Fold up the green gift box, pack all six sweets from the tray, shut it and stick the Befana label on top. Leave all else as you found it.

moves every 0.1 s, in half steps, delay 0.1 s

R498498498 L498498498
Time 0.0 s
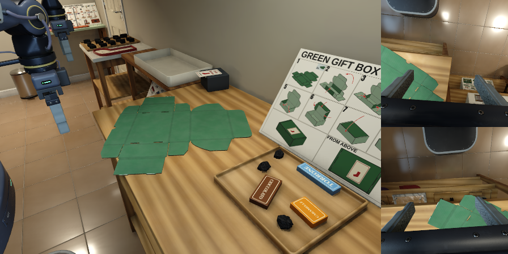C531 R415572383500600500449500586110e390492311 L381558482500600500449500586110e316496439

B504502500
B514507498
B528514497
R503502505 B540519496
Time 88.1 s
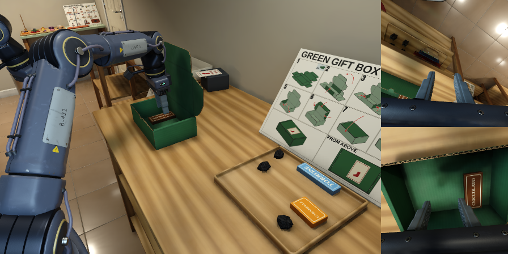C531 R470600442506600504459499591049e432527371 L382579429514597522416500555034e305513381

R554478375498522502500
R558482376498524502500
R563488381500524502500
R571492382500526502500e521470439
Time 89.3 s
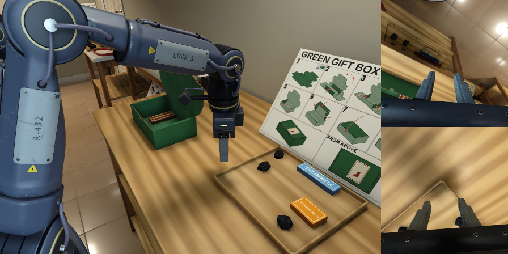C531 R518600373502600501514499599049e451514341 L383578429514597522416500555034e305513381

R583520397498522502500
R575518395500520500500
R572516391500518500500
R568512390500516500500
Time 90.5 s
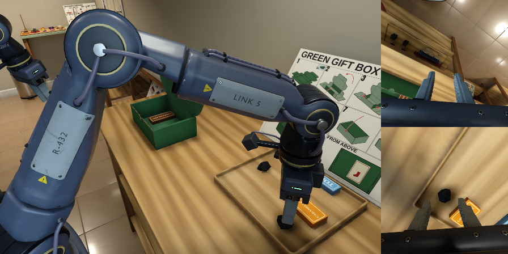C531 R542614339500600500534500594049e471523338 L383579429514597522416500555034e305513381

R498536500
R498512498
hold
hold
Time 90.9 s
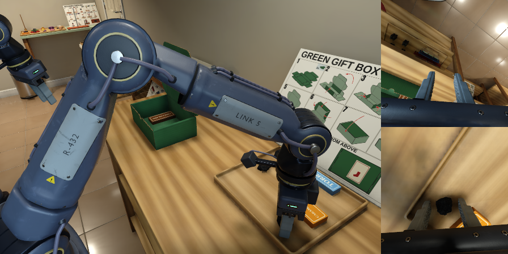C531 R542619339500600500534500594049e472525339 L383578429514597522416500555034e305513381

R498498500500500500465
hold
hold
hold
hold
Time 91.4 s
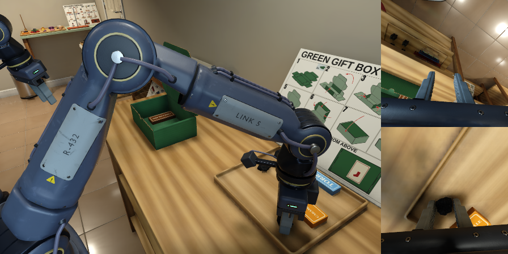C531 R542619339500600500534500594029e472525339 L383578429514597522416500555034e305513381

hold
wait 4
R498496500
R498488500e495498507
R500476500
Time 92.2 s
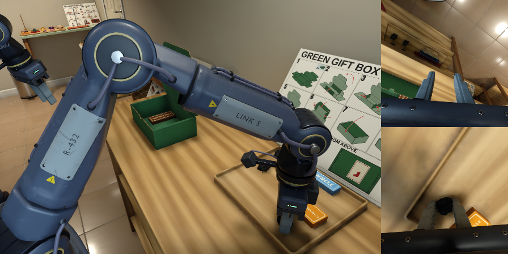C531 R542619339500600500534500594029e472524339 L383578429514597522416500555034e305513381

R500460500
R498450498
R496462497
hold
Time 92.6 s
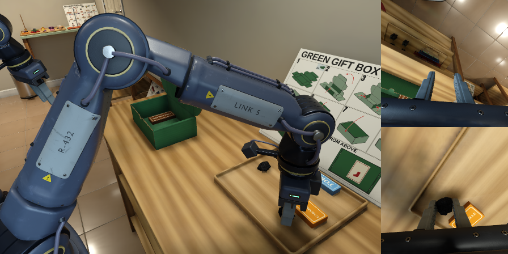C531 R542612339500600500534500594029e470522338 L383578429514597522416500555034e305513381

R500498500
hold
hold
hold
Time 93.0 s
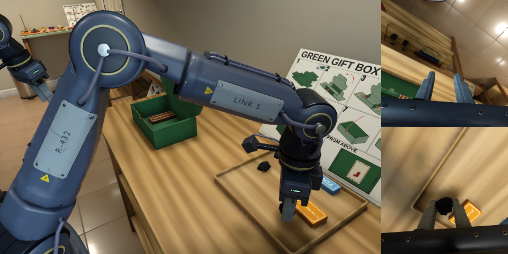C531 R542610339500600500534500594029e470522338 L383579429514597522416500555034e305513381

R466472533500494500500
R433450570500488500500
R413452595500484498500
R410472600500484500500
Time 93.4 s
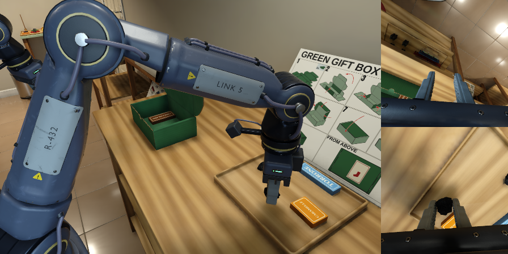C531 R531603351501600500527500596029e459516337 L382578429514597522416500555034e305513381

R409486604500482502500
R409492606500480502500e448488521
R411494606500478500500
R413494607500476500500
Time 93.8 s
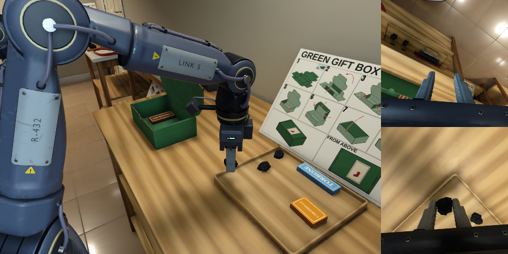C531 R512601374501600500512500599029e448512340 L383579429514597522416500555034e305513381

R413492607500476500500
R415490607500476500500
R417486607500474502500
R421484608502474502500
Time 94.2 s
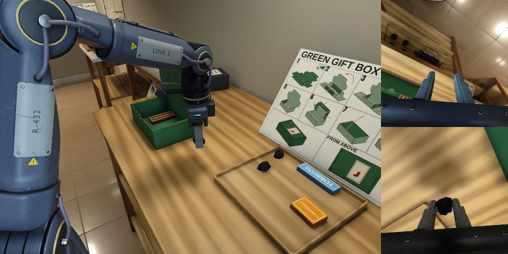C531 R494599397501600499494501600029e440513348 L382579429514597522416500555034e305513381

R418480610502474500500
R416478609502476500500e465524553
R419478608500476500500
R417482607500476500500
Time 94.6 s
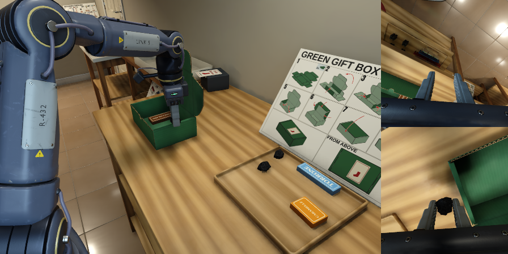C531 R479596418501600499478501598029e435516355 L382579429514597522416500555034e305513381

R417486607502478500500
R415492605502478502500
R416506601502480502500
R418524598502482500500
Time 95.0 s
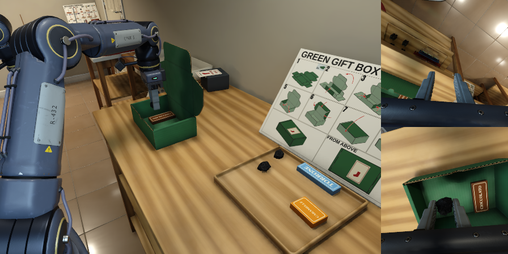C531 R459594444500600499460501592029e429529372 L382579429514597522416500555034e305513381

R431558583502484500500
R446588564500486500500
R472598534502492500500
R490594510
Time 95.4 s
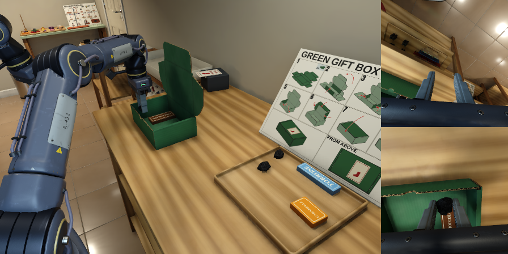C531 R447610459501600499452501588029e426542384 L382579429514597522416500555034e304513381

R500564498e490514510
R503536496
R503514496
R502506498500500500515
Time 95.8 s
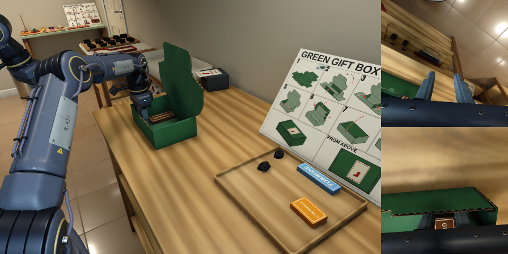C531 R447620459500600500451500587029e425544385 L382579429514597522416500555034e304513381

R502502498500500500511
hold
hold
hold
